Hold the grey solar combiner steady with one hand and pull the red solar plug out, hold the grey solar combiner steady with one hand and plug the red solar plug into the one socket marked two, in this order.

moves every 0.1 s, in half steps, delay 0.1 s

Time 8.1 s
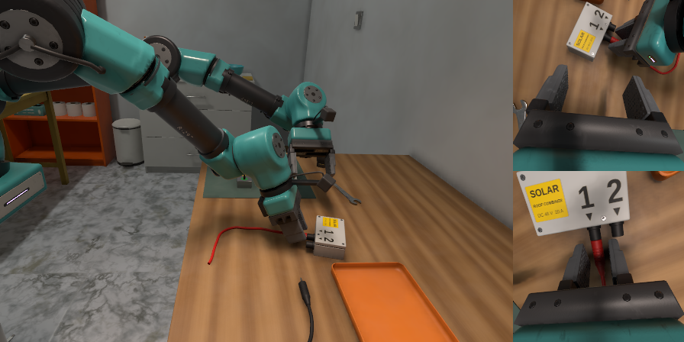C524 R529599393545589491480500402028 L537576419506568427400500492076

hold
hold
R500500500501498501472
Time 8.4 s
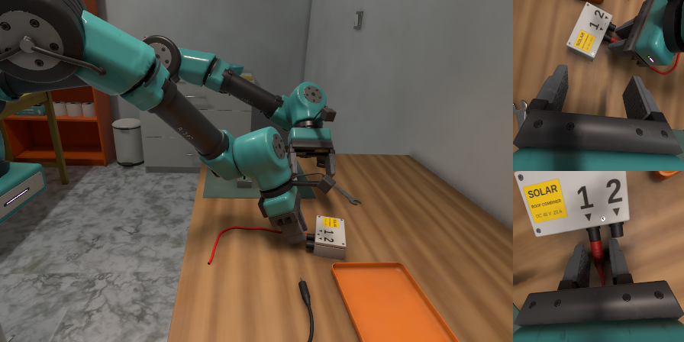C524 R529599393545589491480500402028 L537576419506568427400500492076

hold
R500500500500500500500
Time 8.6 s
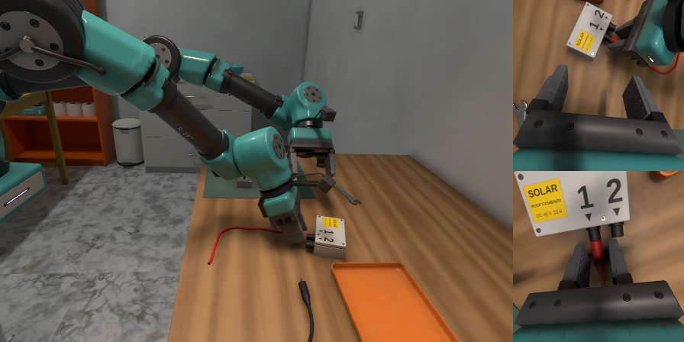C524 R529599393544589492481500402020 L537576419506568427400500492076

hold
hold
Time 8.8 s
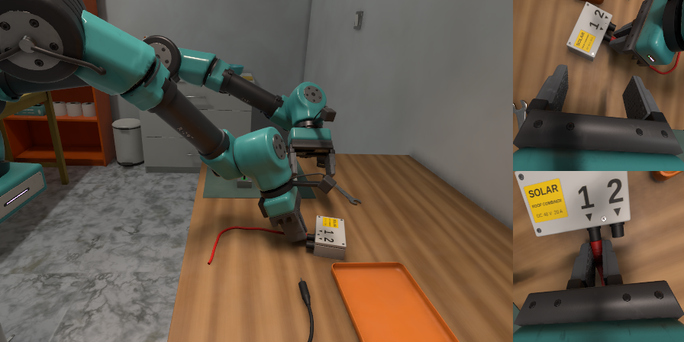C524 R529599393545589491481500402013 L537576419506568427400500492076

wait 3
R496500499500496500500 L501502496
R490500496500488500500 L502506490
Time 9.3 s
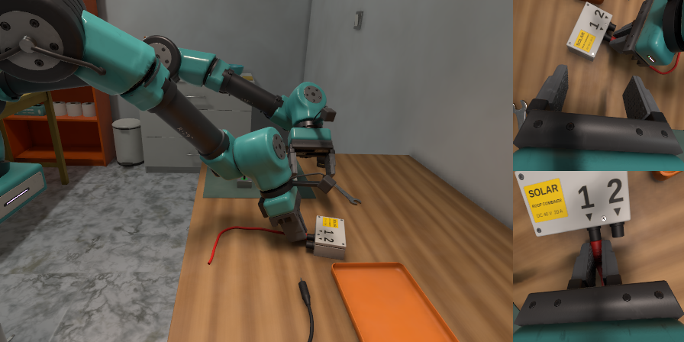C524 R529599393545589492481500402012 L537576419506568427400500492076

R483500491500480500500 L500510480
R479498490500474500500 L500514475
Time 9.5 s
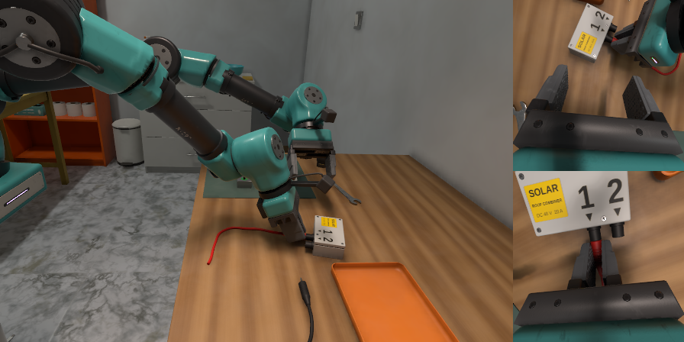C524 R528599392545589494487500401012 L538577417506568427400500492076

R480498491500474500500 L500520466
R485498490501478501500 L502522462
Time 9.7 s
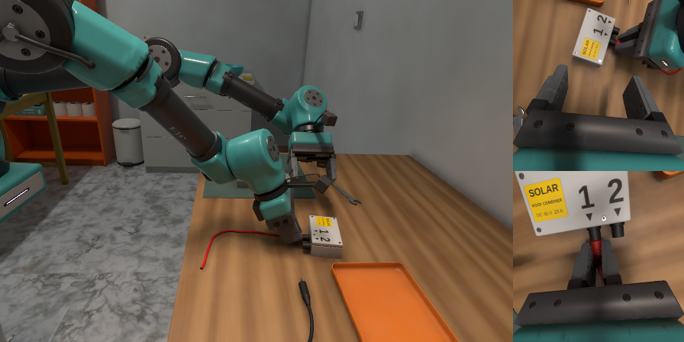C524 R525599391546589498497500400012 L538579414506568427400500492076

R489500491501484501500 L502522459
R493500496500490500500 L500520463
